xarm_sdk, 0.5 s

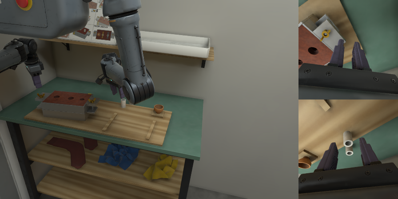R 399 -114 106, 24 -10 -97, 42 91 1, 50. L 281 289 149, 11 3 -99, 60 79 9, 22. Base. Camera -598 -504 651, 86 19 -47, 24 -97 5
right.set_servo_cartesian([399.4, -113.8, 106.0, 179.3, 15.1, 154.9])
right.set_gripper_position(455)
left.set_servo_cartesian([281.2, 289.2, 148.8, 174.6, 4.0, 142.4])
left.set_gripper_position(201)
base.move(0.0, 0.0, 0.0)

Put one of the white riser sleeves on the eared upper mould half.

right.set_servo_cartesian([413.2, -125.5, 95.3, 180.0, 17.1, 158.0])
left.set_servo_cartesian([300.3, 310.5, 153.5, 173.9, 8.7, 162.7])
base.move(0.1, -0.2, 0.0)
